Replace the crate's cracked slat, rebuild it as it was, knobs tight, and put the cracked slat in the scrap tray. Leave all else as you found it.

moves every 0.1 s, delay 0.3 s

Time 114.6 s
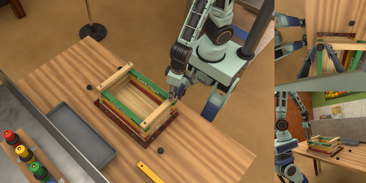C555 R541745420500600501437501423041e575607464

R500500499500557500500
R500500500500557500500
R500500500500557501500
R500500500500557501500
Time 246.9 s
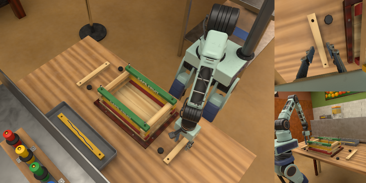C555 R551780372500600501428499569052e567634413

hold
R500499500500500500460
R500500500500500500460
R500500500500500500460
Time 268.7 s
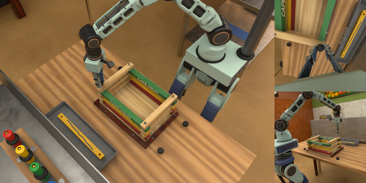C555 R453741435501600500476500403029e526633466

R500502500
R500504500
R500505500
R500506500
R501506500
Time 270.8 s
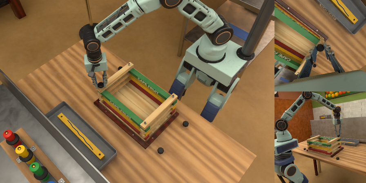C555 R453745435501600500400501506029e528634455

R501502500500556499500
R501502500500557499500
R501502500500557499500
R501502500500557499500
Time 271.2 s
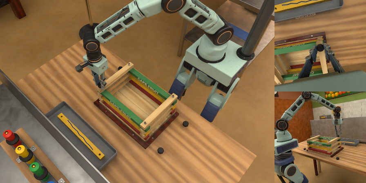C555 R452745435500600500437500578029e530634449

R502502499500557499500
R502502499500557499500
R502502499499557499500
R502502499499557499500e504508482
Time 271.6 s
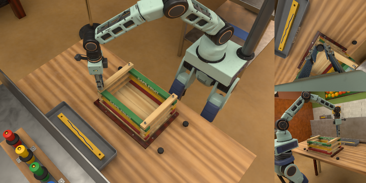C555 R452744435500600500516500599029e531636443

R502502499499557499500
R502502498500557499500
R502503498500557499500
R502503498499556499500
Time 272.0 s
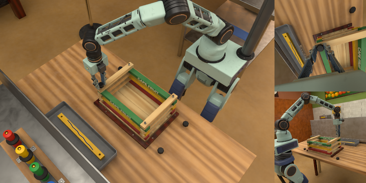C555 R452744435500600500584500554029e533639436

R502503498499557499500
R502503498500553499512
R502503498500533499500
R501502499500512499500
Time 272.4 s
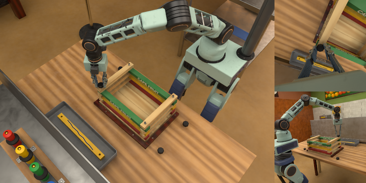C555 R453744436500600500596500473029e534642430

hold
R500500500500496500500
R500500500499476500500
R500500500499455500500
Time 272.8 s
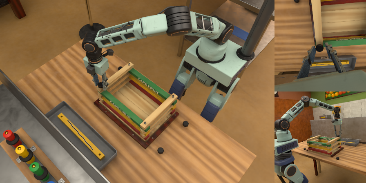C555 R453745435501600500584500446041e534644427

R500499501500445501500
R500499500500443501500
R500499500500442500500
R499500500500443500500
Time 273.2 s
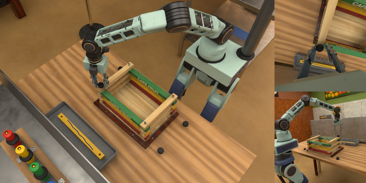C555 R453745435501600500600499498041e534641432

R499500500500442500500
R500499500499443500500e497495513
R500499500499443500500
R500500500500442500500
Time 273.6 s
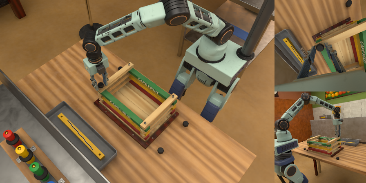C555 R453745435501600500567499575041e532638439

R500500501500443501500
R500500500500443500500
R500499500500443500500
R499499500500443500500
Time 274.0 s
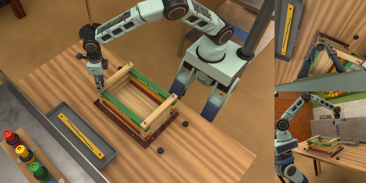C555 R453745435500600500487500599041e531635445

R500500501500443500500
R500500500500443500500
R500500500499444500500
R500500500499443500500
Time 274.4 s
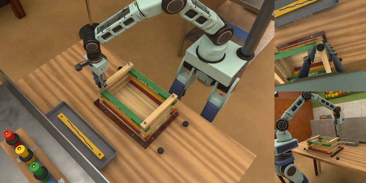C555 R453745435501600500416500555041e529634451

R500500501500443500500
R500500500500443500500
R500500500500443500500
R500500500500447500460
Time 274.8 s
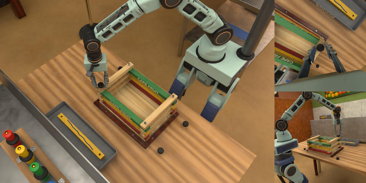C555 R453745435501600500404501474041e527634458

R500500500500466500500
hold
R500500500500498500500
R500500500
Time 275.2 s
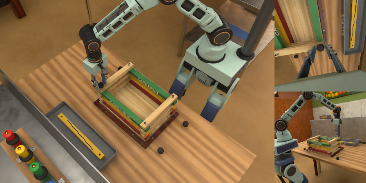C555 R453745435501600500444501417041e526634463

hold
hold
hold
hold
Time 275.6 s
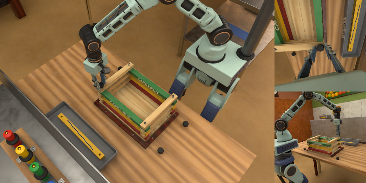C555 R453745435501600500446501416031e525634463

hold
R500500500500504500500
R500500500500524500500
R500500500500545500500
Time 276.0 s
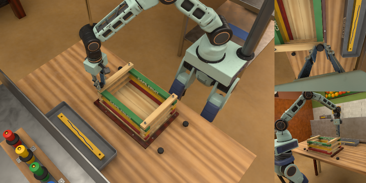C555 R453745435501600500446501416030e526634463

R500500500500556500500
R501500500500557500500
R501500500500557500500
R501500500500557500500e506500481
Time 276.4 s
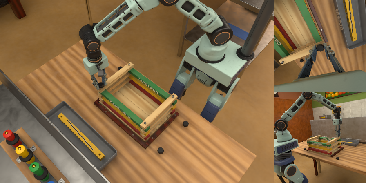C555 R453745435501600500409501458030e527634459

R501500500500557500500
R501500500501558499500
R501500499501558499500
R501500499500558499500
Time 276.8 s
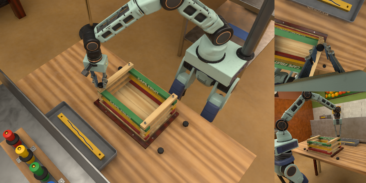C555 R453745435500600499408500540030e529634452

R501500499500557500500
R501501499500556500500
R501501499500557499500
R502501499500558499500
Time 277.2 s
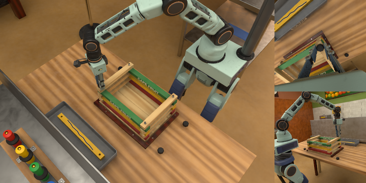C555 R452745435500600500471500596030e530635446

R502501499500557499500
R502501499500557499500
R502501498500557499500
R502501498500557499500
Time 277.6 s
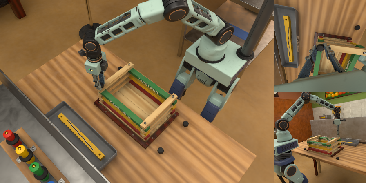C555 R452745435500600500553500585030e532637440

R502501498501557499500
R502501498501557499500e503511481
R502501498500557499500
R501501498500554499500
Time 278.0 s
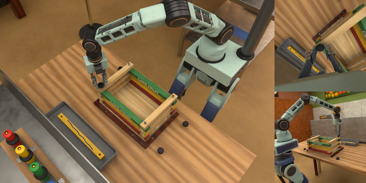C555 R452745435500600500599500515030e533640433

R501501498500534499500
R501501498499512499500
hold
hold
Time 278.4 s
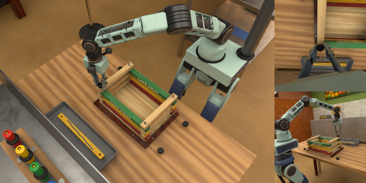C555 R452745435500600501585500447030e534643428

R501501498499499499511
hold
hold
hold
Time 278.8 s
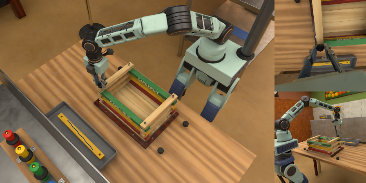C555 R452745435500600500584500445031e534643427

R500500501500487500500
R500500501500464500500
R500500501500449500500
R500500500500444500500
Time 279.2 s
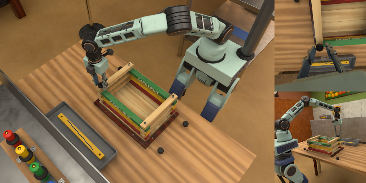C555 R453745435501600500588499452041e534643428

R500500500500442501500
R500499500499442501500
R500499500499443500500e497494513
R500500500500443500500
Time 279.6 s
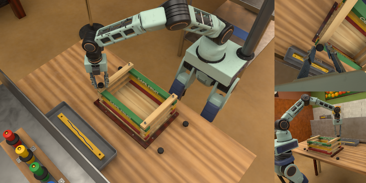C555 R453745435500600500595499530041e533639434

R500500500500443500500
R500500500500443500500
R499499500500442500500
R500500500500443500500
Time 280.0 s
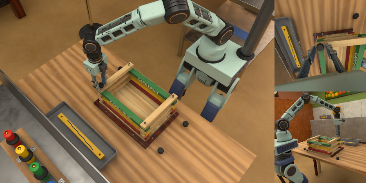C555 R453745435501600500540500592041e532637440

R500500500500443500500
R500500501499443500500
R500499500499444500500
R500500500500443500500
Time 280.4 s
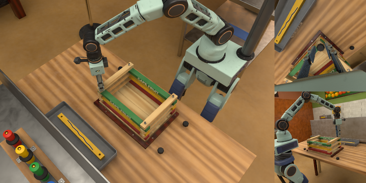C555 R453745435501600500456500590041e530635447

R500500500500442501500
R499500500500443500500
R500500501500443500500
R500501500500443500500
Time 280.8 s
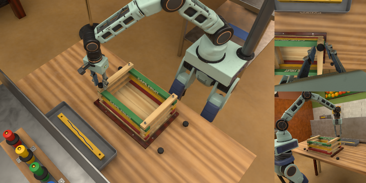C555 R453745435500600500403500526041e528634454

R500500500500443500500
R500500500500443500500
R500500500499456500460
R500500500499478500500
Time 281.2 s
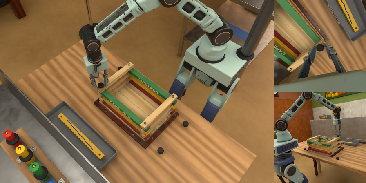C555 R453745435501600500417501444041e526634460

R500500500500495500500
hold
hold
hold
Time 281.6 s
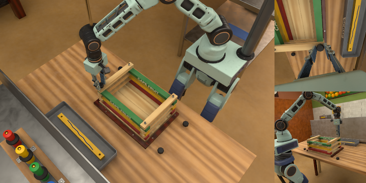C555 R453745435501600500446500416031e525634464

R500500500500513500500
R500500500500535500500
R501500500500552500500
R501500500500557500500
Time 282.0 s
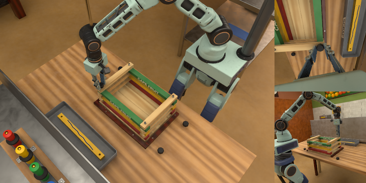C555 R453745435501600500440500420030e526634463

R501501500500557500500e505500481
R501501499500557499500
R501501499500557499500
R501501499500557499500
